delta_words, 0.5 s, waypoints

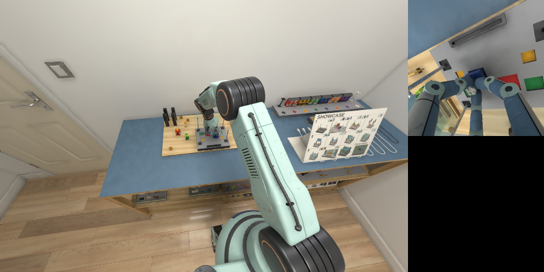R 71 691 542, 29 96 -4, -66 23 72, 9, tips 0 -15 146, 7 3 145, -12 8 146. Base. Head -7 53. Camera 764, 0 80 60, 100 0 0

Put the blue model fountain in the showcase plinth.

R left 1 down 4 cw 4 close 9t498517491i488497494m520482484 B500500500
